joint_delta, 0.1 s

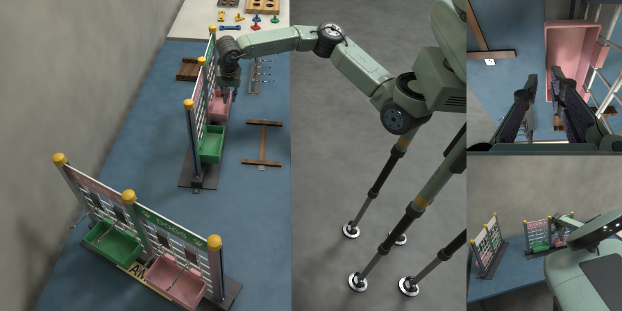R joints 52 105 -90 81 -89 98 -60, 804 -168 139, 2 -25 -97, 100 -2 3, 20. Torso joints 586. Base. Camera 661 826 931, 8 -66 -75, -99 -13 0

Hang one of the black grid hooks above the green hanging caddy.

R578504527570497467603500 B500500500
